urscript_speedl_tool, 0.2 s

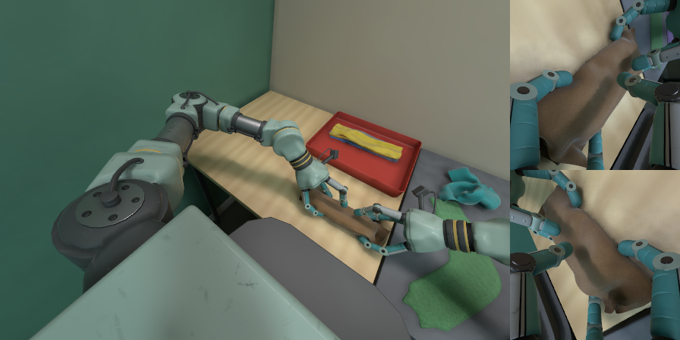R 300 453 185, -60 68 43, 55 74 -40, 65, tips 0 -39 147, 36 20 147, -37 20 147. L 222 453 246, 60 67 -44, 55 -74 -39, 64, tips 0 39 146, 35 -20 147, -36 -20 146. Base. Camera 481, 0 77 64, 100 0 0

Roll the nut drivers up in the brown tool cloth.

speedl(in_tool([0.002, 0.002, 0.004, -0.12, 0.02, -0.01]), a=5) # right
rq_move(173) # right
set_thumb([0.000, 0.045, -0.010]) # right
set_index([-0.056, -0.035, -0.015]) # right
set_middle([0.051, -0.030, -0.015]) # right
speedl(in_tool([0.004, -0.003, 0.003, 0.15, 0.01, 0.01]), a=5) # left
rq_move(214) # left
set_thumb([0.000, -0.098, -0.029]) # left
set_index([-0.115, 0.063, -0.045]) # left
set_middle([0.117, 0.068, -0.045]) # left
set_base([0.000, 0.000, 0.00])
